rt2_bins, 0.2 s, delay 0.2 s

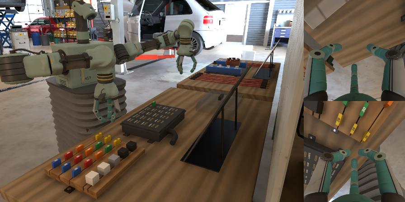R 432 -160 959, 0 0 -100, -97 -24 0, 23, tips 0 -20 146, 17 10 146, -17 10 147. L 360 441 1041, 0 0 -100, 24 -97 0, 71, tips 0 43 146, 37 -22 146, -37 -22 146. Base. Camera 1135 -645 1334, -65 68 -34, 72 69 -1

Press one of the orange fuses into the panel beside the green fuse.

0 133 95 125 128 128 128 214 128 128 128 128 128 128 128 128 128 128 128 128 128 128 128 127 128 128 128 128 128 128 128 128 128 128 128 128
